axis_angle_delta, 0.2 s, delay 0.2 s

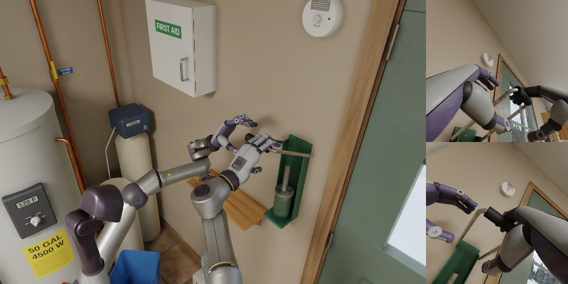R 478 -218 1448, 88 -29 -38, 35 -13 93, 87, tips 17 1 137, 28 107 137, 6 102 138, -16 102 134. L 526 -129 1455, -25 -97 8, -39 2 -92, 84, tips 17 -1 137, 27 -101 138, 6 -102 138, -16 -102 134. Camera -270 -483 1988, 72 44 -53, 52 -86 0

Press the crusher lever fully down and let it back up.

right position: -0.1 0.2 -0.4; rotation: -0.65 -0.71 0.28 1.0; gripper: 7.1; thumb: 0.0 0.0 0.0; index: -0.2 -1.9 0.3; middle: 0.0 0.0 0.0; ring: 0.0 0.0 0.0
left position: -0.8 -2.6 0.0; rotation: -0.95 0.24 0.19 0.2; gripper: 8.4; thumb: 0.0 0.0 0.0; index: 0.0 0.0 0.0; middle: 0.0 0.0 0.0; ring: 0.0 0.0 0.0
